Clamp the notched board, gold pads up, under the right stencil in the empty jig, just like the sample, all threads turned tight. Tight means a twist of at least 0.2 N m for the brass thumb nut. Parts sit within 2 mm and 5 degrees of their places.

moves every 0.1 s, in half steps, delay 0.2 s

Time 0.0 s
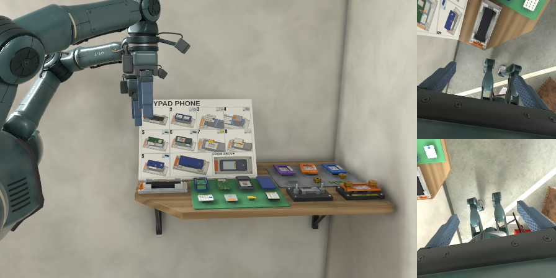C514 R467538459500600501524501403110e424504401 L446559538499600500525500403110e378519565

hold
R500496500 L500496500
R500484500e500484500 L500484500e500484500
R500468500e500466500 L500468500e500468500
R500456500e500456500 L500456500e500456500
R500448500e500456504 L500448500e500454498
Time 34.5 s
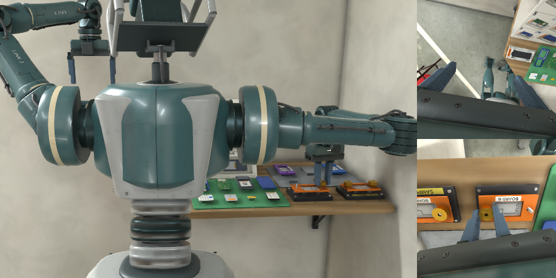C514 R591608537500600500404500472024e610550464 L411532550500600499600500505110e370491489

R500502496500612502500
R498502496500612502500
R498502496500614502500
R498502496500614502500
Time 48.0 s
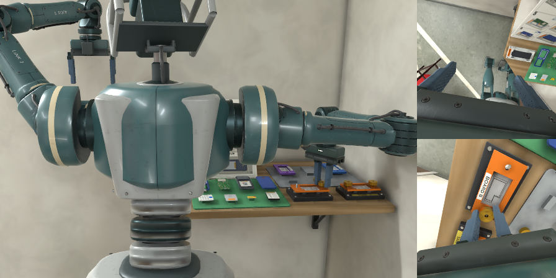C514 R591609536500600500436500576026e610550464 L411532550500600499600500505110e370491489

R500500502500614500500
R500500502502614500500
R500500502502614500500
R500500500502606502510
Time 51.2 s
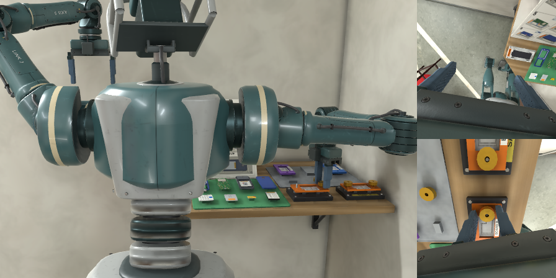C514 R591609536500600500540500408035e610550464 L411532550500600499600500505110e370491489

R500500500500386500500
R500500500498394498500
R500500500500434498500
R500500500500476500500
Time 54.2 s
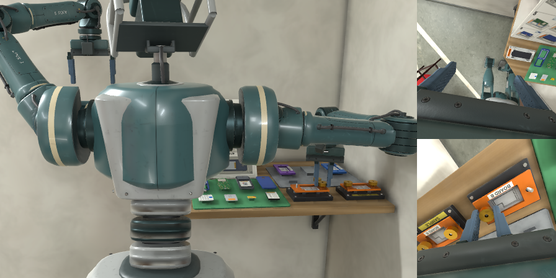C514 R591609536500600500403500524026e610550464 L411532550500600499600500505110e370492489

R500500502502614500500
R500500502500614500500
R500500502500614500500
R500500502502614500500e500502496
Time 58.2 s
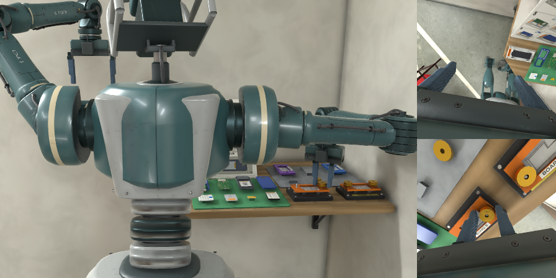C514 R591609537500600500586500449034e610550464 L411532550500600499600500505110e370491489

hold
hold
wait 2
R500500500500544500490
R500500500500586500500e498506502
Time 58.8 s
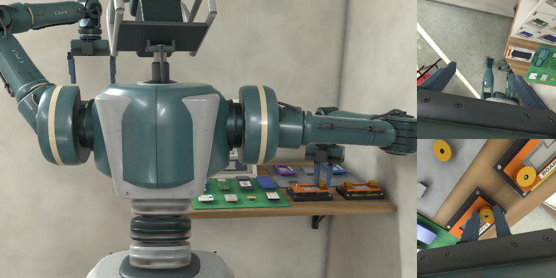C514 R591609536500600500586500449026e610550464 L411532550500600499600500505110e370491489

R500500500500604500500
R500500500500604502500
R498500500500604502500
R498500500500606500500
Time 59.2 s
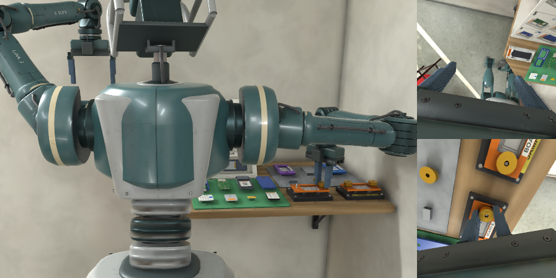C514 R591609536501600500551500414025e610551464 L411532550500600499600500505110e370491489

R498500502500604500500
R500500502500604500500e498506500
R500500502502604500500
R500500502502606500500
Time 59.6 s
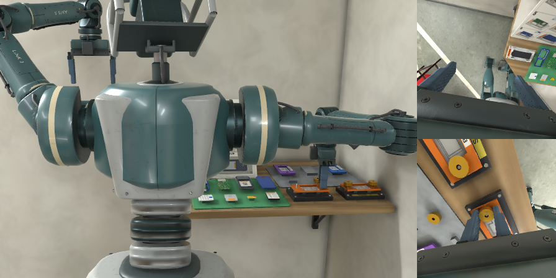C514 R592609536500600500476500403025e610550464 L411532550500600499600500505110e370491489

R500500502502606500500
R500500502500604500500
R500500502500604500500
R500500502502604500500e498506500
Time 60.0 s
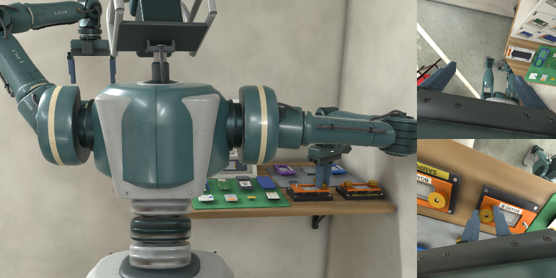C514 R591609536500600500421500439025e610550464 L411532550500600499600500505110e370491489

R500500502502606500500
R500500502502600500500
R500500502500578500500
R500500502500552500500
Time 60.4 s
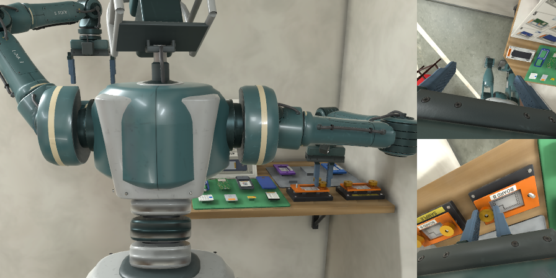C514 R591609536500600500402500521025e610551464 L411532550500600499600500505110e370491489

R500500502500540500500
R500500502502538500500
R500500502502538500500
R500500502500536500500
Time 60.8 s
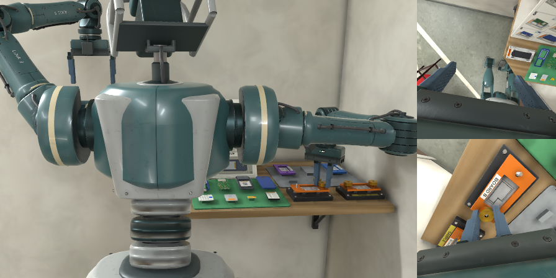C514 R591609536500600500419500559025e610550464 L411532550500600499600500505110e370491489

R500500502500536500500
R500500502500538500500
R500500502500538500500e498508500
R500500502500538500500
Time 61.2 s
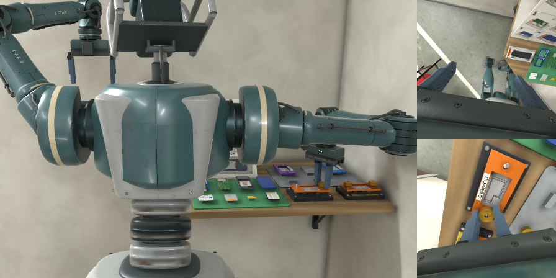C514 R591609536500600500441500581025e610550464 L411532550500600499600500505110e370491489

R500500502500538500500
R500500502500538500500
R500500500500492500500
hold
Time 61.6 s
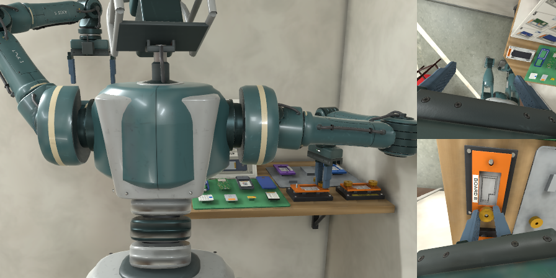C514 R591609536500600500465500594026e610551464 L411532550500600499600500505110e370491489

hold
hold
hold
R500500500500506500500
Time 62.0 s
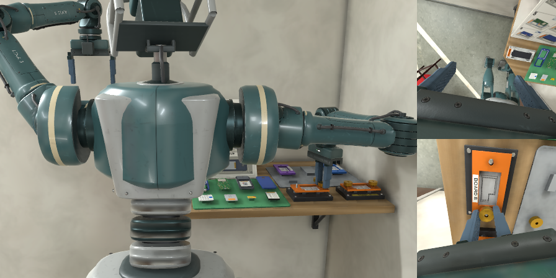C514 R591609536500600500462501593025e610551464 L411532550500600499600500505110e370491489

R500500500500512500500
hold
hold
R500500500500504500512
hold
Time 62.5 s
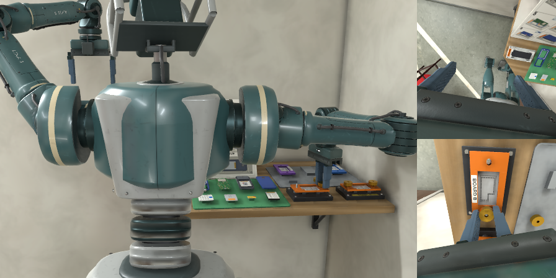C514 R591609536500600500466500594026e610551464 L411532550500600499600500505110e370491489

hold
R500500500500500500500
hold
R500492500
R500484500500498500509
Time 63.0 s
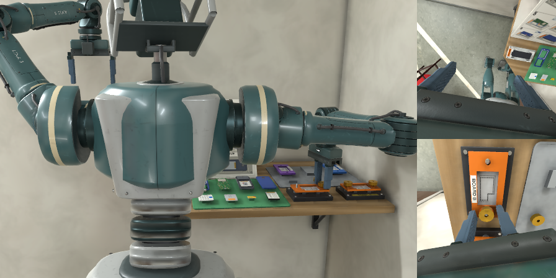C514 R591609536500600500467500595038e610551464 L411532550500600499600500505110e370491489

R500478506500492500500
R502476516500482500500
R505482536500460500500
R507492554500438500500
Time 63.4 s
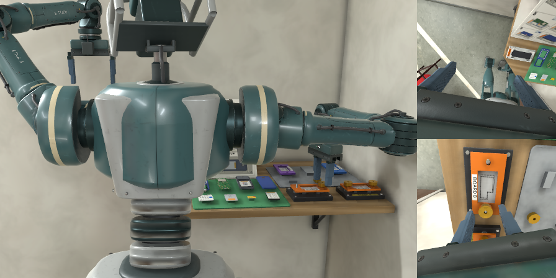C514 R591605537500600500463500593047e610550464 L411532550500600499600500505110e370491489

R512498566500422500500
R512500570500414500500
R512500572500414500500
R512500570502416500500e484468562
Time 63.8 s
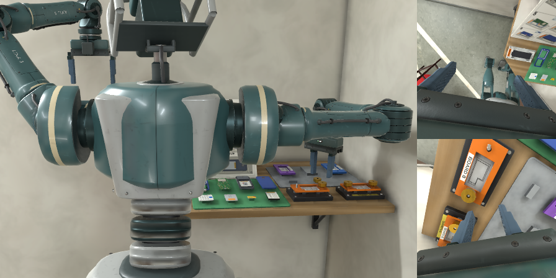C514 R594604549500600500425500566047e609545474 L411532550500600499600500505110e370491489

R510500560502428500500
R509498546502444500500
R505500526500464500500
R502500514500482500500
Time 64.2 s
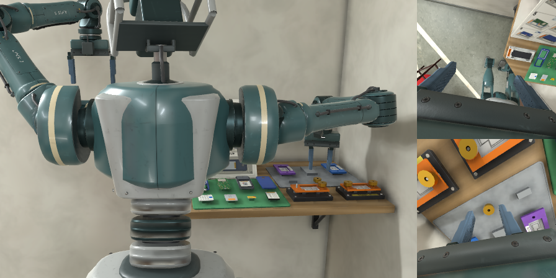C514 R596604563500600500401500515047e606539488 L411532550500600499600500505110e370491489

hold
hold
R500500500
hold
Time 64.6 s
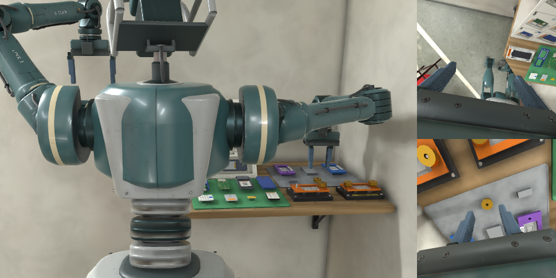C514 R596604566500600500400500503047e605538492 L411532550500600499600500505110e370491489

hold
R500506500500500500493
R498516502
R498532502
R500546500
R500546500
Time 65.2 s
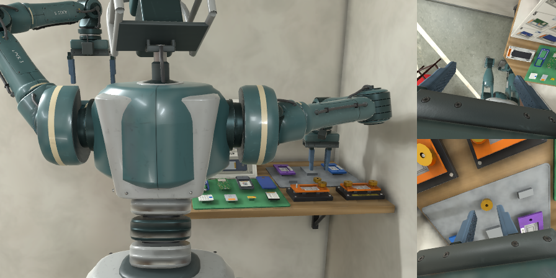C514 R596605566500600500400500503040e605538492 L411532550500600499600500505110e370491489

R500536500
R498522500
R500512500
hold
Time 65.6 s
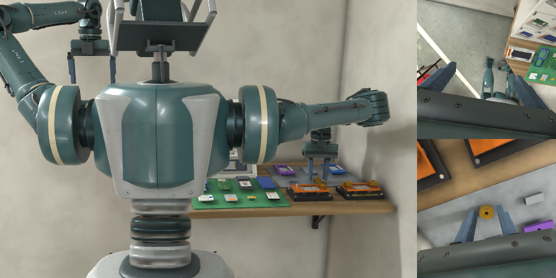C514 R596615566500600500400500503040e604540494 L411532550500600499600500505110e370491489

hold
R500500500500500500480
hold
hold
hold
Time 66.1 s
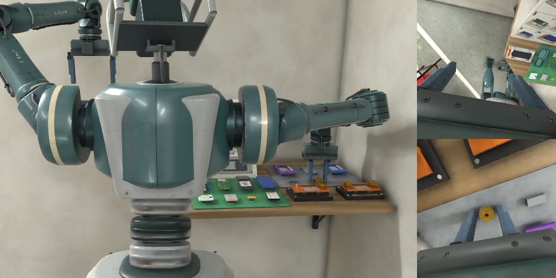C514 R596616566500600500400500503040e604540494 L411532550500600499600500505110e370491489

hold
hold
hold
R500500500500500500490
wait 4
R500488500
R498472498500496500500
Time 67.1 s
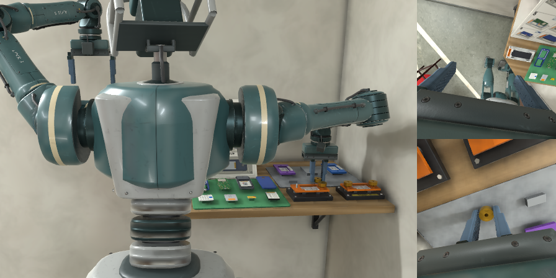C514 R596616566500600500400500503026e604540494 L411532550500600499600500505110e370491489

R494450494502484500500
R490434486500468500500
R481440474500444500500
R473462467500422500500
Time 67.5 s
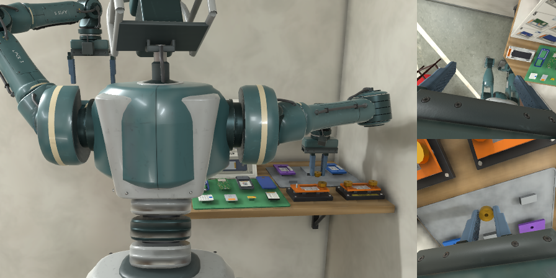C514 R595608565500600501400500495026e605540492 L411532550500600499600500505110e370491489

R469482461500410500500
R467494459498406500500
R467500459498404498500
R467502459500402498500
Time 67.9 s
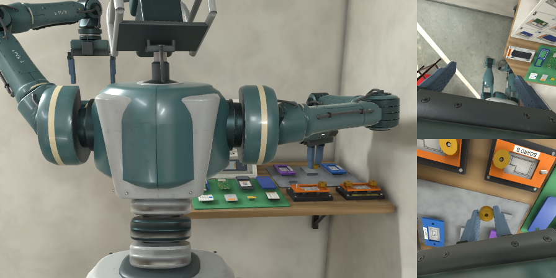C514 R590601559500600501415500448026e607540485 L411532550500600499600500505110e370491489

R467502459500402500500
R467500459498404500500
R467500459498404500500
R467500459500404500500
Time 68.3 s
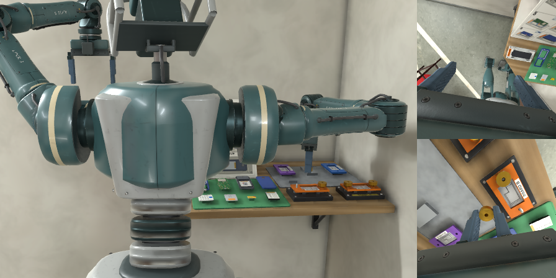C514 R582601549500600501479501402026e609543479 L411532550500600499600500505110e370491489

R467500459500404500500
R469500461498406500500
R473500467498418500500
R477500473498434500500
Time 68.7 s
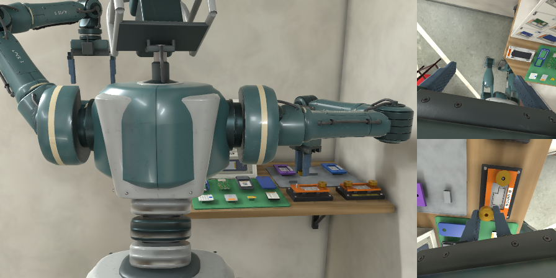C514 R576601541500600501540501408026e609545474 L411532550500600499600500505110e370491489

R486500482500458500500
R494500490500478500500
hold
R500500500
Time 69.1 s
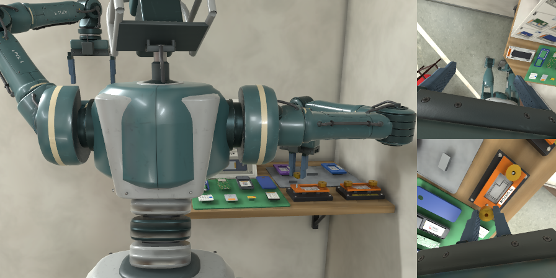C514 R571601535500600501579500439026e610546471 L411532550500600499600500505110e370491489

hold
hold
R500504500
R500508500
R500514498
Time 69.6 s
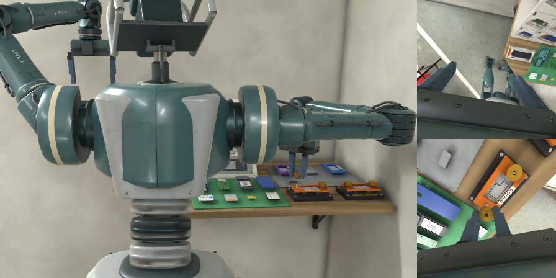C514 R571601535500600500581500441026e610546471 L411532550500600499600500505110e370491489

R500520498
R498520500
R498516500
R500514500
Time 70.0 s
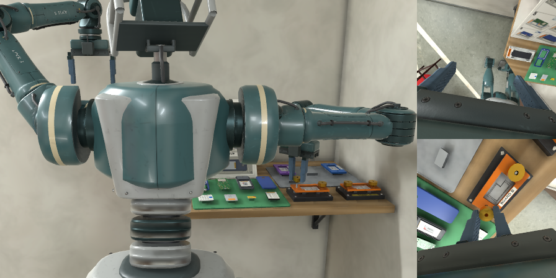C514 R571605535500600500581500441026e610546470 L411532550500600499600500505110e370491489

R500512500
R500508500
R500506500
hold
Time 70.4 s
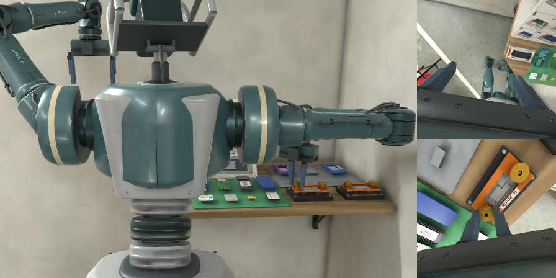C514 R571607535500600500581500441026e610546471 L411532550500600499600500505110e370491489

hold
R500502500500546502500
R500502500500594502500
R500502500500612500500
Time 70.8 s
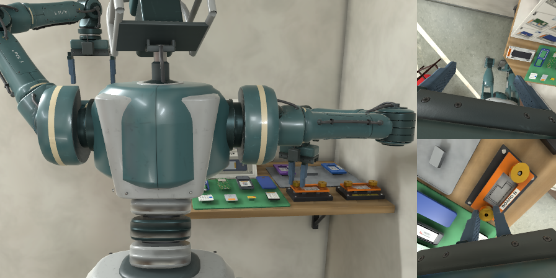C514 R571608535500600500578500438026e610546471 L411532550500600499600500505110e370491489

R500502500500614500500
R500502500500614500500
R500502500500614500500
R500502500502612502500
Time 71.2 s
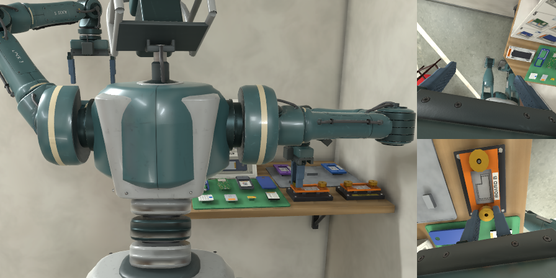C514 R571608535500600500519500402025e610546471 L411532550500600499600500505110e370491489

R500502500502612502500
R500502500500614500500
R500502500500614500500
R500502498500614500500
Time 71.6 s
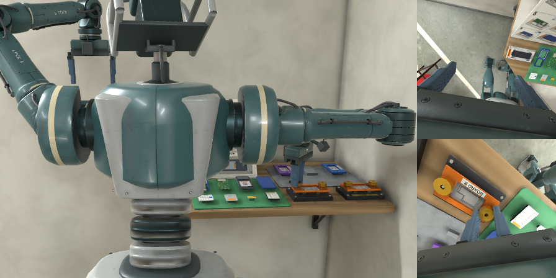C514 R571608535500600501440500420025e610546471 L411532550500600499600500505110e370491489

R500502498500614502500
R498502498500614502500
R498502498500614502500
R498502498500614502500
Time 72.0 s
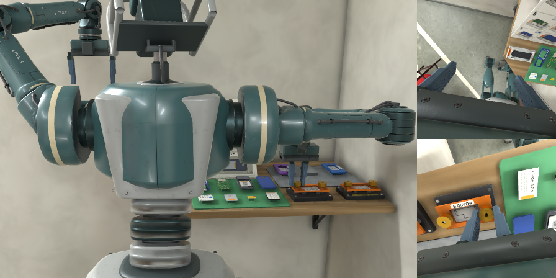C514 R571608535500600501400500502025e610546471 L411532550500600499600500505110e370491489

R498502498500614502500
R498502498500614502500
R498502498500612502500
R498502500500612502500
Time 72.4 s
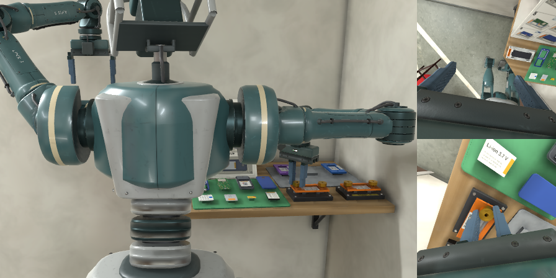C514 R571608535501600501435500576025e610546471 L411532550500600499600500505110e370491489

R498502500500614502500
R498502500500614502500
R498502500500606502510
R498502500500566502509
